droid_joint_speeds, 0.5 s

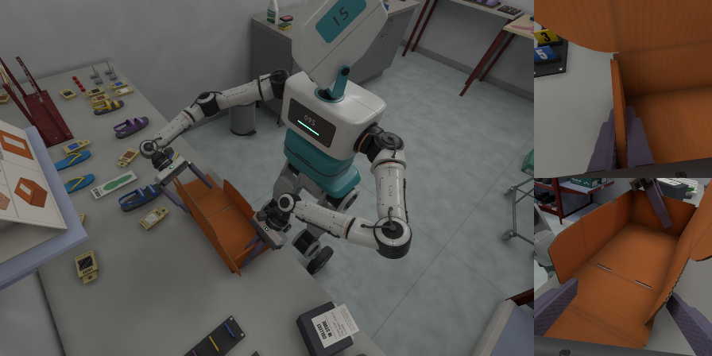R joints 69 37 -76 48 -46 90 -103, 523 -171 870, -24 81 -53, 96 29 0, 128. L joints 87 40 -108 117 -147 68 -88, 545 137 856, 67 -4 -74, -5 -100 0, 9. Torso joints 332. Base. Camera 777 431 1730, -47 -45 -76, -74 67 6

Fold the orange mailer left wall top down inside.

[-0.03, 0.15, -0.04, 0.26, 0.02, 0.01, -0.02, 0.00, 0.00, 0.00, 0.00, 0.00, 0.00, 0.00, 0.00, 1.00, 0.001, 0.000, 0.000, 0.000]
